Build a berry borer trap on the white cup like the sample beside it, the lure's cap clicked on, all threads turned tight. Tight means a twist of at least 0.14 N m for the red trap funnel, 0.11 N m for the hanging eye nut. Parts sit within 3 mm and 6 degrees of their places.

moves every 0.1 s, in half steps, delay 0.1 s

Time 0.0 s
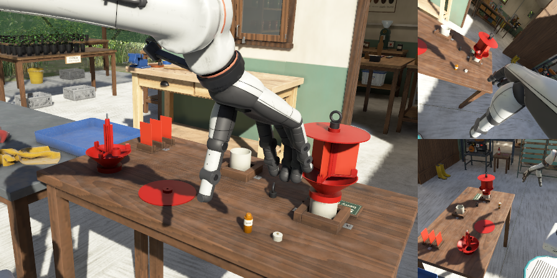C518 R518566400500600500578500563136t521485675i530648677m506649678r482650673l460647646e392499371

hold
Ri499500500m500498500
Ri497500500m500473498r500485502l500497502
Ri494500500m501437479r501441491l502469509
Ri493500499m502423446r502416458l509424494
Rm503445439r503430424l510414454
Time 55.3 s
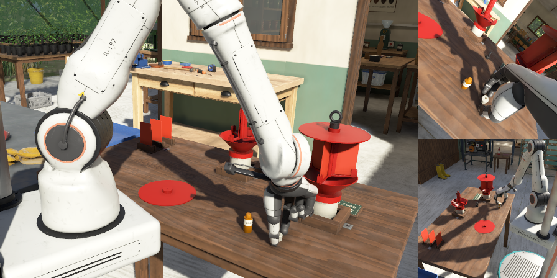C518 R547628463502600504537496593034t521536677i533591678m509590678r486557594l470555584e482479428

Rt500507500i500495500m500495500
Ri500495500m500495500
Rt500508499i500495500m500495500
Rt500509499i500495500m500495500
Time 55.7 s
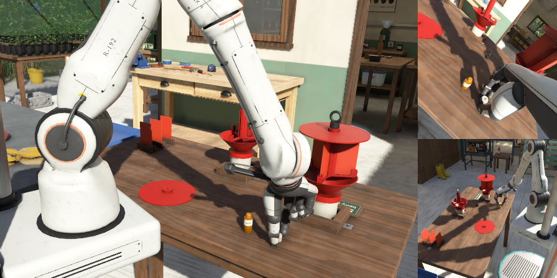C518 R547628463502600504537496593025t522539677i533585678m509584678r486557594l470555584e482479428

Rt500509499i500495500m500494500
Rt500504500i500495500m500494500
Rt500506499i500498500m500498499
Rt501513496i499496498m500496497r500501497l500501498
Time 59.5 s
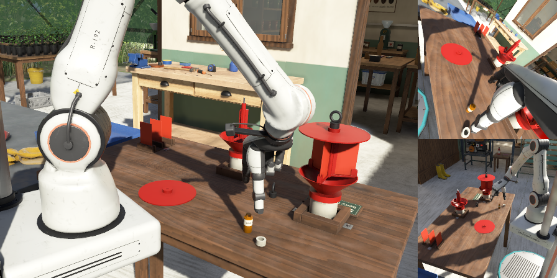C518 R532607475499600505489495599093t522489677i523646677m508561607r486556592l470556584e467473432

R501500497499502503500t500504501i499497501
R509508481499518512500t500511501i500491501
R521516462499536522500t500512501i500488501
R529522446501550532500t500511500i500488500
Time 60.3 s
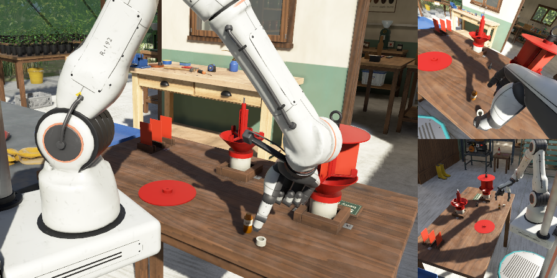C518 R539614460469593518543497590065t521507677i521624678m509562606r486557594l470556584e480478425

R525530432518556531500t500510500i500489500
R519524444518548525500t500509500i500489500
R513516459514534516500t500509500i500488500
R506510478508520508500t500509500i500488500
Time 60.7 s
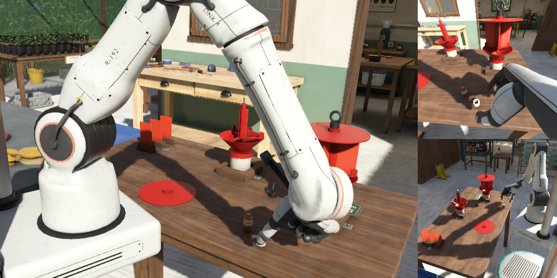C518 R544619448460580544574500567045t521520677i521610678m509562606r486557594l470556584e490486413

R501504493501508502500t500510500i500494500
Rt500510500i500494500
Rt500501499i500495499
Rt501506499i501488498m500500497r500500497l501500498
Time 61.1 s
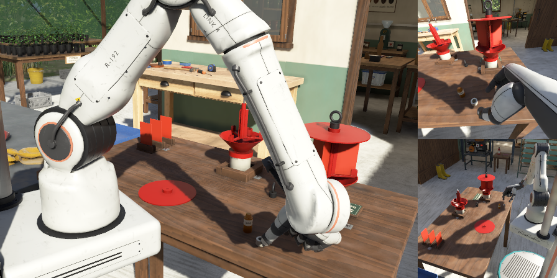C518 R545620446461579548578500562029t521531677i521601678m509561606r486557594l470556584e491487410

Rt500503500i500498500m500501500r499500500l501500500
Rt500506500i500497500m500500499r499500500
Rt500499501i499504501m500500502r500500502l500500501
Rt500500501
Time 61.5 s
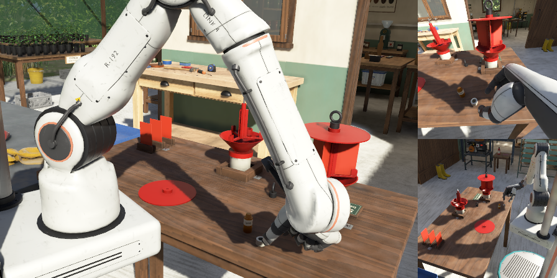C518 R545620446462579548578500562022t521535676i522596678m509562604r485557593l470556584e491487411

Rt500499500
R496500502
R489508514
R479516527
R477518528
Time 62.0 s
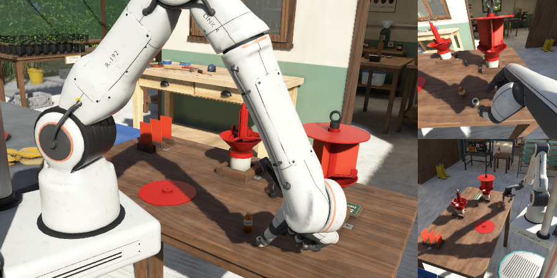C518 R543621448461579548578500562024t521534677i521598678m509561606r486557594l470556584e491487411

R479518522
R484520518
R487520515
R490518513
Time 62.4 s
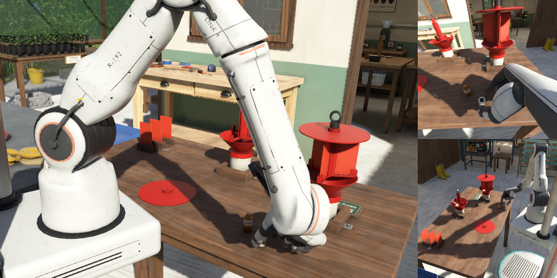C518 R539626453461579548578500562024t521534677i521598678m509561606r486557594l470556584e493488412

R491516510
R492510508
hold
hold
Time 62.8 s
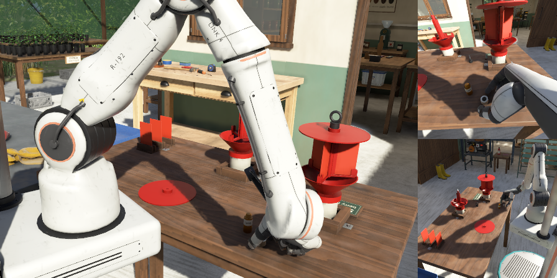C518 R538628455461579548578500562024t522535676i521598678m509561606r486557594l470556584e494489413

hold
Rt500505500i500494500
Rt499511500i500489500
Rt500512500i501487500
Rt499511500i500493500
Rt499503500i500494500
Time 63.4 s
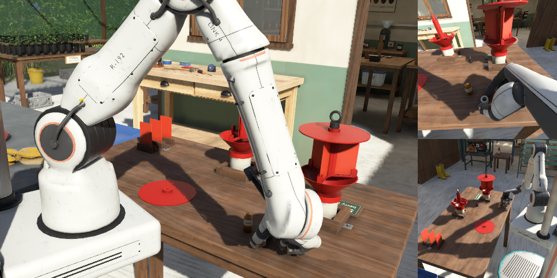C518 R538628455462579548578500562011t522543677i522589679m509561606r486557594l470556584e494489413

Rt499501499i500496499
Rt500507497i502489496m500500497r500500497l500500498
Rt501514495i503484494m500499495r500500496l501500496
R499490498t501517495i503484495r500500496
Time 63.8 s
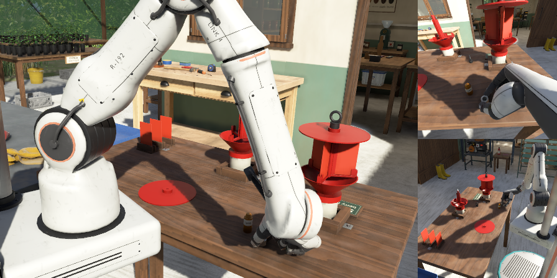C518 R538628455462579548578500562007t522545676i522585678m509562605r486557593l470556584e494489413

R500470500t500514496i502488496m500500495r500500496l501501496
R497452503499500498500t500508498i501493498m500500495r500500496l501501496
R495442509496500495500t500507498r500500496
R493436518490500493500t500509498i500491498m500500496r500501496l500501497
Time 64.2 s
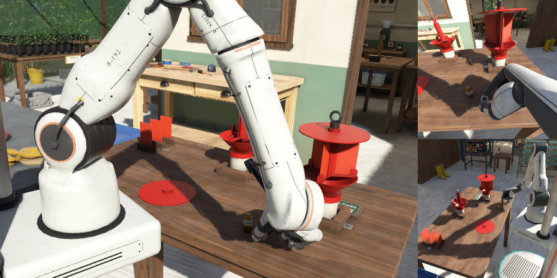C518 R538623455462579548578500562006t522546676i523584678m509561598r486557588l470557579e490485414

R490426531484500488500t500511497i501489497m500500496r500501496l500501497
R487418539480500485500t501513496i502488496m500500496r499501496l500501497
R486416541479498483500t501515496i502486495m500500496r499501497l500501497
R485418540479498483500t501517495i502485494m500501497r499502498
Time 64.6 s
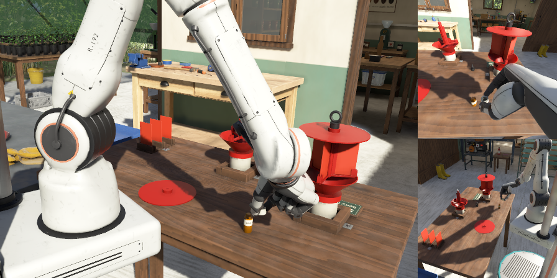C518 R537608461470587539579500562006t522545676i522584678m509561594r486558583l470558575e469474423

R486420541479500483500i502485495m500501497r500502498l500501498
R484426549477500482500m500502498l500501499
R481432552473498479500r500502499
R481446552473498479500
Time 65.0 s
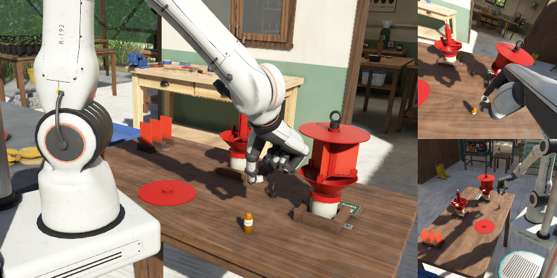C518 R534591469482596522578500562006t522546676i522584678m510563590r486559580l469559572e440469429

R482462549476500480500
R487474545479500483500
R488484538483500486500
R490492531485500487500
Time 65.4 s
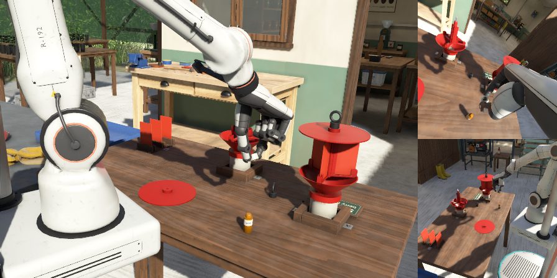C518 R531582479498600502578500563007t522546676i522584678m510564589r486561580l469560572e423470423

R491496528488500488500
R490500526486500489500
R490502526486500489500
R492502527486500489500
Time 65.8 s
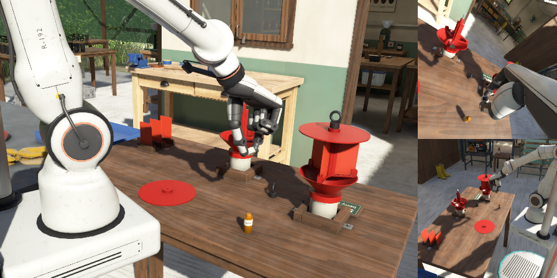C518 R529581485508599489578500563007t522546676i522584678m510564589r486561580l469560572e423471418

R492504527486500489500
R491510530485500487500
R490516533483500486500
R488524538480500485500
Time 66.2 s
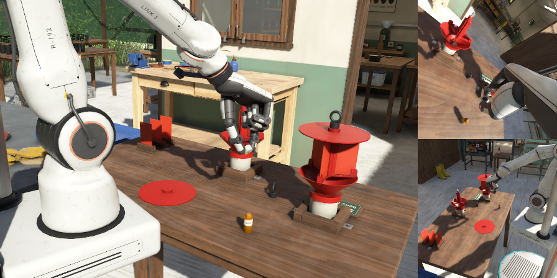C518 R527583491518596478578500563007t522546676i522584678m510564589r486561580l469560572e430470418

R488534542479500483500
R487544545478500479500
R487558545478500479500
R485572546479500481500
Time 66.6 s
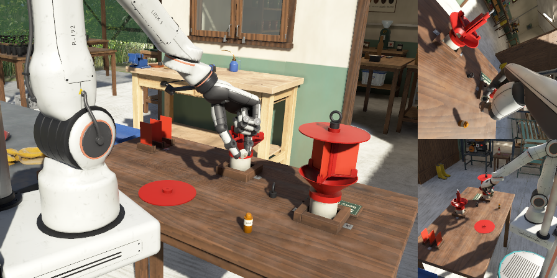C518 R525591500530588462578500562007t522546676i522584678m510564589r486561580l469560572e442469433

R486580543479500481500
R487580539479498483500
R488580536480498485500
R490578531483500486500
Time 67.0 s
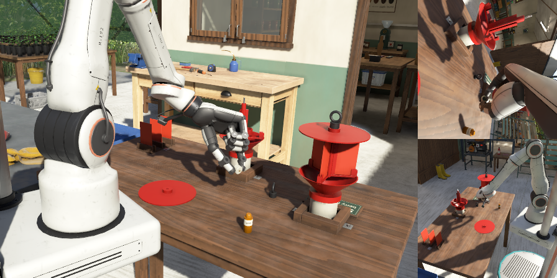C518 R523606507540577450578500562007t522546676i522584678m510564589r486561580l469560572e450473454

R491576528484500488500
R494560520489498490500
R495538509496498495500
R498526501499500498500
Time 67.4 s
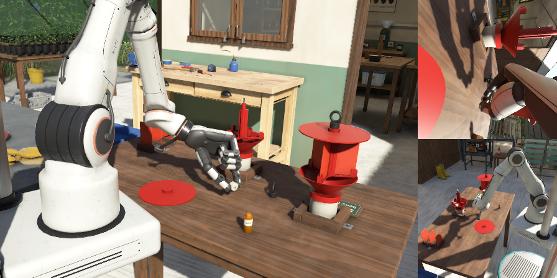C518 R521622514547565440578500562007t522546676i522584678m510564589r486561580l469560572e454486480

R499522498500500500500
R500520500t501511497i501490497r499501499
R500516500t501506499i501494499m500500499
R499512498i501494498
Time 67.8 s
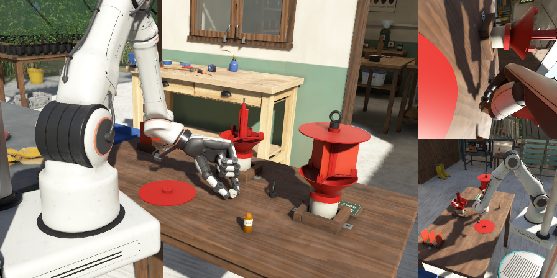C518 R521627514548564440578500562007t522546676i522584678m510564589r486561580l469560572e455490484

R498506496
hold
hold
R501498497
